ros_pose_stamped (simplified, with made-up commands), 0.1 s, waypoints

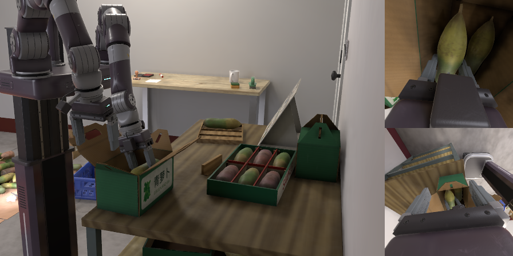R 489 -339 247, -3 17 -98, -98 -18 0, 94. L 473 -123 95, 31 7 -95, -93 -17 -32, 53. Base. Camera 1285 -1143 599, -51 82 -27, 84 53 2
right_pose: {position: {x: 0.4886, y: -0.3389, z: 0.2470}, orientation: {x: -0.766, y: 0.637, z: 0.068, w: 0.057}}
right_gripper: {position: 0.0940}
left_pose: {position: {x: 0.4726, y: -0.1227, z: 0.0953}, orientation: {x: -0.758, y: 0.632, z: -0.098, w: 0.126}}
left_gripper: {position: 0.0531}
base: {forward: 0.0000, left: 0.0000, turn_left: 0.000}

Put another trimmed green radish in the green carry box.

right_pose: {position: {x: 0.4889, y: -0.3387, z: 0.2469}, orientation: {x: -0.766, y: 0.637, z: 0.067, w: 0.056}}
left_pose: {position: {x: 0.4766, y: -0.1226, z: 0.0648}, orientation: {x: -0.761, y: 0.635, z: -0.081, w: 0.106}}
left_gripper: {position: 0.0474}
base: {forward: 0.0001, left: -0.0007, turn_left: 0.000}
